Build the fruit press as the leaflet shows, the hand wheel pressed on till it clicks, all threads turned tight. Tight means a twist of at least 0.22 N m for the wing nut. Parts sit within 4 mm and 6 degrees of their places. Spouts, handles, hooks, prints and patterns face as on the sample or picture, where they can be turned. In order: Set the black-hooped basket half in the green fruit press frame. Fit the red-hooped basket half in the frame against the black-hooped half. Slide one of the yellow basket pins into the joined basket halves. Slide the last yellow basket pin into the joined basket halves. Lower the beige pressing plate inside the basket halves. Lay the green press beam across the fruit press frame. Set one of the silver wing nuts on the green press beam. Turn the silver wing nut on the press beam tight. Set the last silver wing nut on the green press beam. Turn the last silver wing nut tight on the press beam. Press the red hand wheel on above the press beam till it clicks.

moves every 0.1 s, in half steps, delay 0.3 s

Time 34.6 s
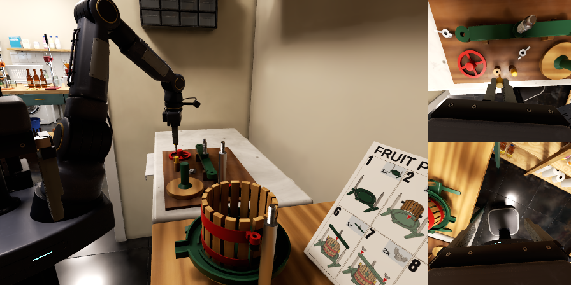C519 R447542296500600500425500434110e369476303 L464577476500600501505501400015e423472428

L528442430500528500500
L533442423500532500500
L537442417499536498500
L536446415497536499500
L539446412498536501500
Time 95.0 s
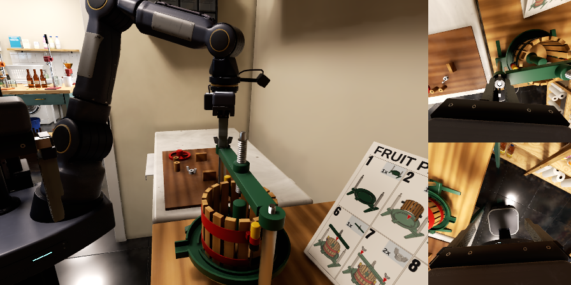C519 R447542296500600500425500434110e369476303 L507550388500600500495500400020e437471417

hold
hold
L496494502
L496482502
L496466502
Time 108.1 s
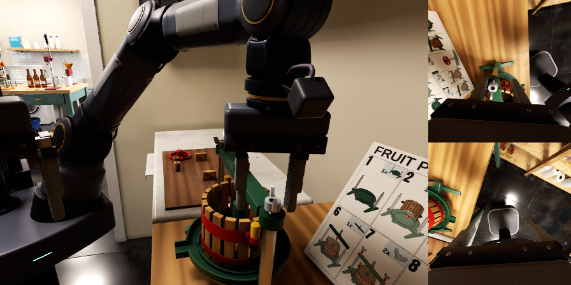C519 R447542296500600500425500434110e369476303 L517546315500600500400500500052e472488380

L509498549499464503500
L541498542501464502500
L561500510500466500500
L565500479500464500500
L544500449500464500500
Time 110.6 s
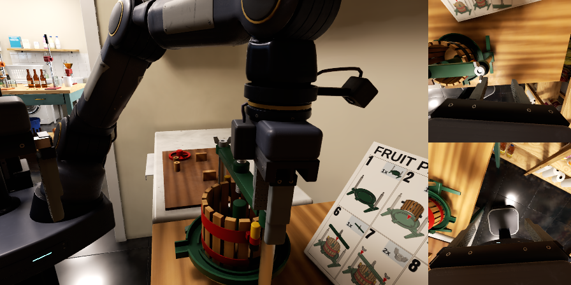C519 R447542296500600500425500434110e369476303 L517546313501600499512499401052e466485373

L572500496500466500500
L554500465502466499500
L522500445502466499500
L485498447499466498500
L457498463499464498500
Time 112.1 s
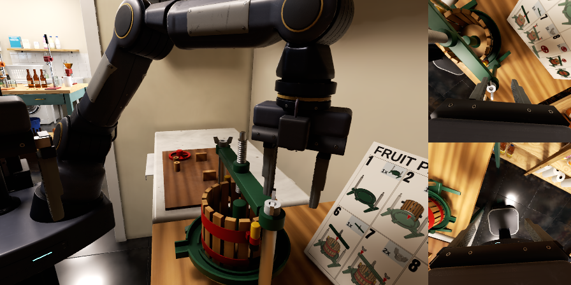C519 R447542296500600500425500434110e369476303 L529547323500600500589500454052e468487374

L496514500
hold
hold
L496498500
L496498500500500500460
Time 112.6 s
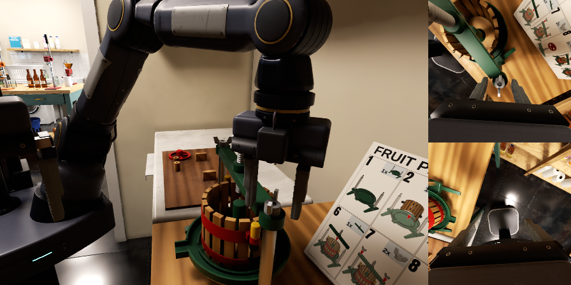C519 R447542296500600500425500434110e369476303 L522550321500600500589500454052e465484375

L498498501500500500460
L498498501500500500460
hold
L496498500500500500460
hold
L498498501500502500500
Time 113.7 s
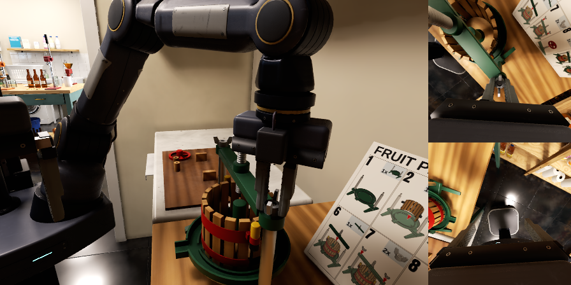C519 R447542296500600500425500434110e369476303 L522550321500600500585500447020e465484375

L496498502499590498500
L496498502499590498500
L496498502500590500500
L496498502500578500500
L496498502500558500500
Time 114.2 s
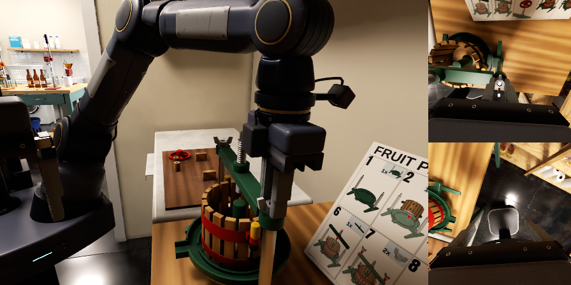C519 R447542296500600500425500434110e369476303 L522550321500600500508500400020e468486378

L496498502500542500500
L496498502500528500500
L496498502500518500500
hold
hold
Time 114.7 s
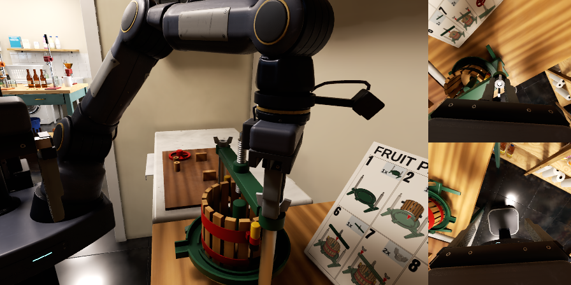C519 R447542296500600500425500434110e369476303 L522550321500600500455500410020e469486380

L498498501500502500520
hold
hold
hold
L496498500
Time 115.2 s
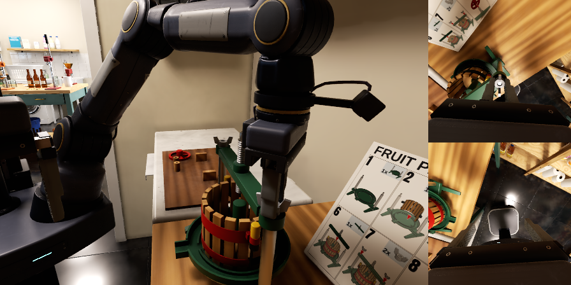C519 R447542296500600500425500434110e369476303 L522550321500600500450500414022e470486380

L496488500
L496472500
L496448502
L496426506
L492412520500496500500
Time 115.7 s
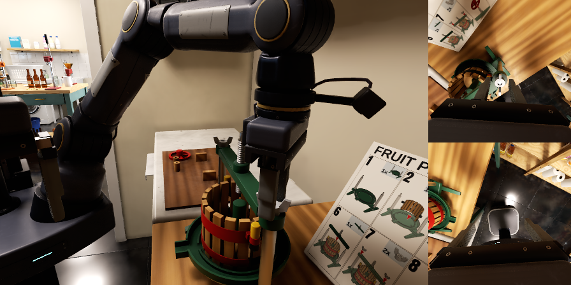C519 R447542296500600500425500434110e369476303 L522547321500600500449500414040e469486380

L485408537500492500500
L476422559500488500500
L470440579502486499500
L466466595502484499500
L465488600500484500500
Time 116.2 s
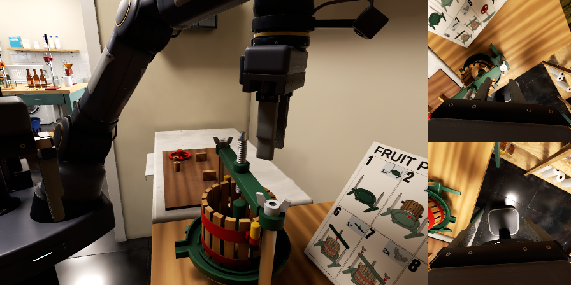C519 R447542296500600500425500434110e369476303 L520526329500600499454500411040e465482384

L463504601500486500500
L463514601500486500500
L463520601501484502500
L464524598501484502500
L466530597500486500500
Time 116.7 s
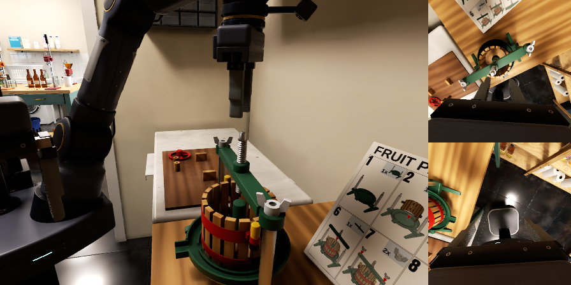C519 R447542296500600500425500434110e369476303 L511523356501600500467500406040e450473406

L464532598500486500515
L464530598500484500500
L464530598500484500500
L464530598502486499500
L464530598502486499500
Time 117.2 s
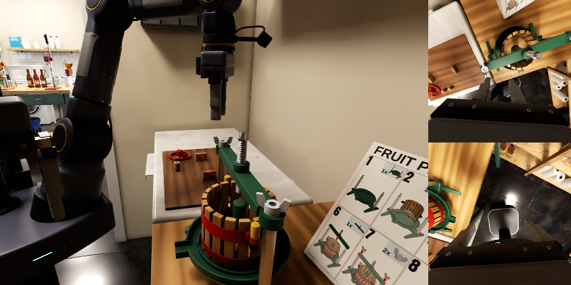C519 R447542296500600500425500434110e369476303 L502532383500600499481499402040e433470420

L466530597501484502500e447500510
L466530597501484502500
L466530595500486500500
L465532600500486500500
L463532601502484499500
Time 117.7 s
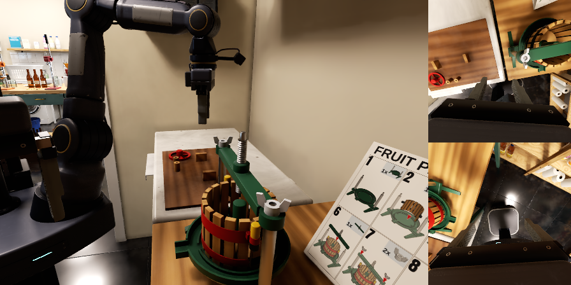C519 R447542296500600500425500434110e369476303 L494540407500600500494500400055e420471426

L464530598502484499500
L464530598500486500500
L466530597500486500500
L466530597502484499500
L464530598502484499500
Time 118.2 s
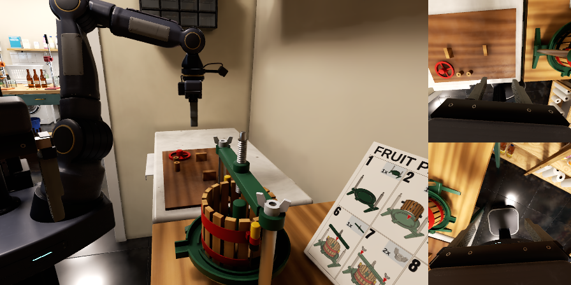C519 R447542296500600500425500434110e369476303 L484550436500600499509499400055e409471426

L466532597502486499500
L467534596503486501500
L469532587501486502500
L473528571500488500500
L476526565502490499500e568500489
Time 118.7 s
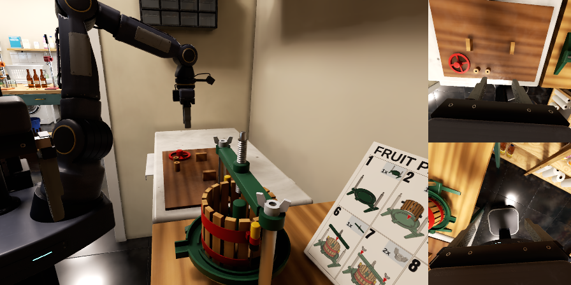C519 R447542296500600500425500434110e369476303 L477558460500600499522499402055e412470424

L480522559502490499500e559504498
L483520551502492499500e520510526
L482520545502492499500e478516551
L477524545500492500500
L476534556500490500500
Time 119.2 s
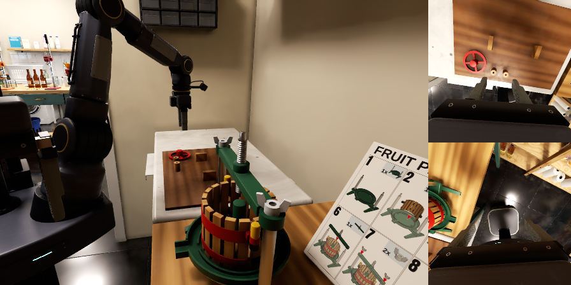C519 R447542296500600500425500434110e369476303 L471565479500600499531499405055e428470423

L475550571500488500500
L474568573503488501500
L476578561503490501500
L483572542
L490556521
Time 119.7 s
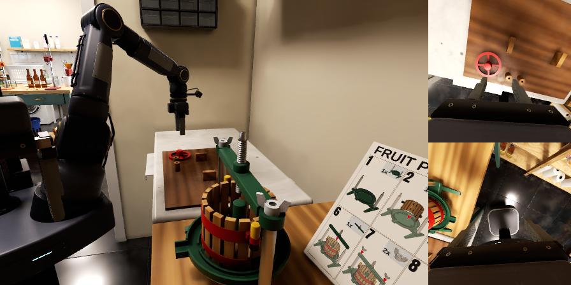C519 R447542296500600500425500434110e369476303 L465578496500600499541499409055e419481445

L496540506502498499500
L497526499
L497514499500500500500
L497508499
L498504501
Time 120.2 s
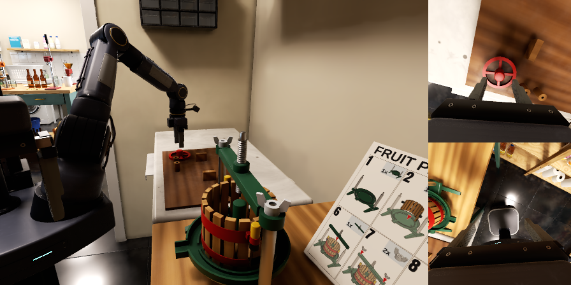C519 R447542296500600500425500434110e369476303 L463593502500600500544500410055e418489456

hold
hold
L499514498
L500530500
L500534500
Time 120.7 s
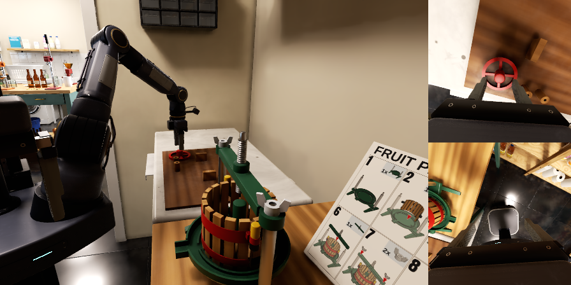C519 R447542296500600500425500434110e369476303 L463594502500600500543500410055e418490457

L500526500
L497520499
L497514499500500500460
L497508499500500500460
L499504498502500499460
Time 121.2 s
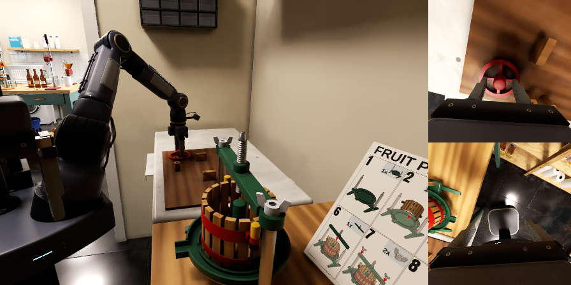C519 R447542296500600500425500434110e369476303 L463602502500600500543500410055e418494461

hold
hold
L497498499500500500460
L497498499500500500471
hold
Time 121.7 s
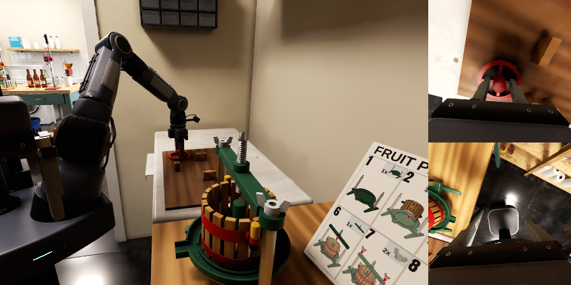C519 R447542296500600500425500434110e369476303 L463604502500600500543500410029e419495461

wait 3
L498486501
L499468498
L503442487
L507422474500502500500e507452452
L515414453498504501500e514444437
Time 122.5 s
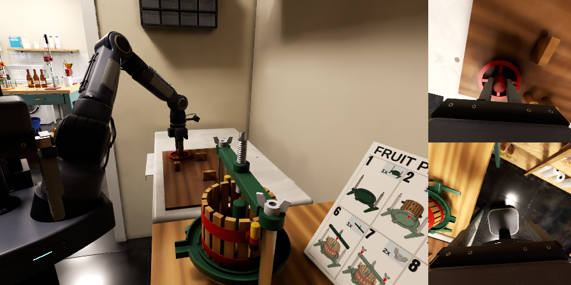C519 R447542296500600500425500434110e369476303 L463602502500600500543500410027e418494461

L523414438499504498500e516440425
L525420425499504498500
L524430421500504500500
L520452437
L515472457498502501500
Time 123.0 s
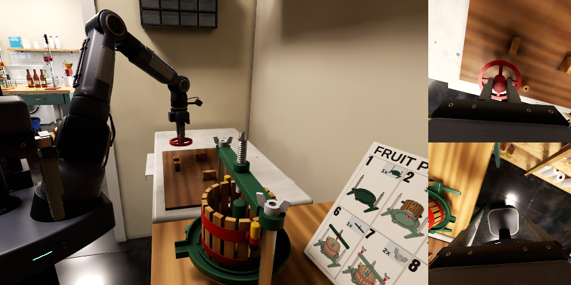C519 R447542296500600500425500434110e369476303 L467581491501600501541500409027e420481446

L510476466497502499500e528486453
L508476467e540484440
L508480467500502500500e508490467
L511476459e460494500
L515468448499502498500e429498515
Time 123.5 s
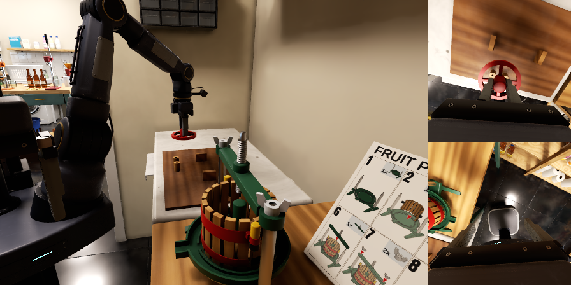C519 R447542296500600500425500434110e369476303 L472571477500600500539500408027e428472427

L519462439499504498500e435500512
L525458428e447502506
L531454413500504500500
L531450404500506500500
L531450404
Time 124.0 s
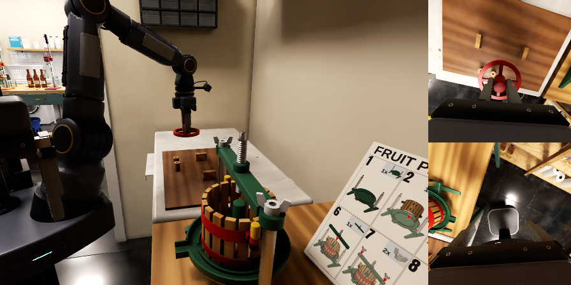C519 R447542296500600500425500434110e369476303 L477562461500600500537500407027e416470424

L533450404497504499500
L533452404497506499500
L533452404
L533452404500504500500
L531452404500506500500
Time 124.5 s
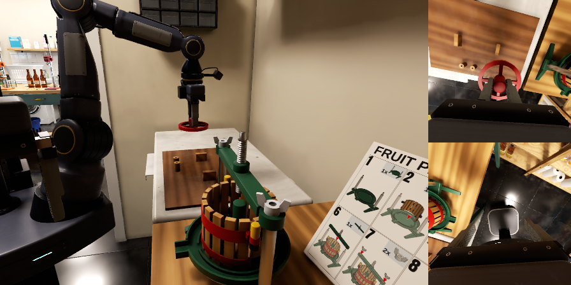C519 R447542296500600500425500434110e369476303 L486549436500600500533500406027e411471425

L531452404
L533450404497504499500
L532452406498504501500
L530452407500504500500
L531452404500506500500
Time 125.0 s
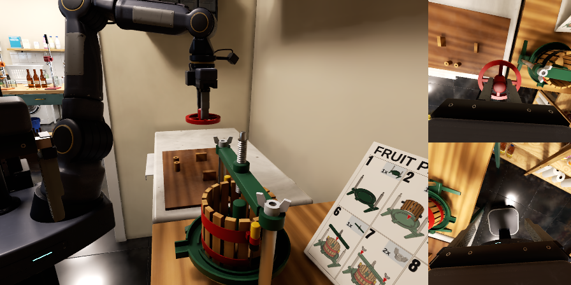C519 R447542296500600500425500434110e369476303 L496536409500600500529500404027e419470425

L529454405
L531454404497504499500
L531458404499504498500
L532462402499504498500
L533472404500504500500
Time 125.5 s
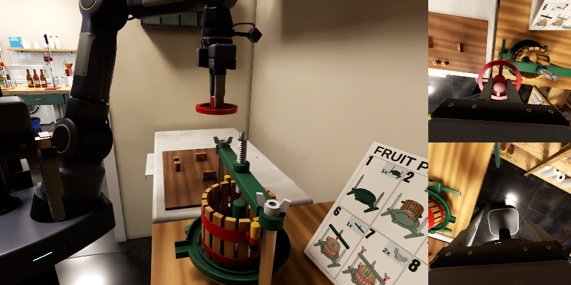C519 R447542296500600500425500434110e369476303 L504525386500600500526500403027e431470420

L533482404500504500500
L525502421
L514526451
L503532479
L499526494
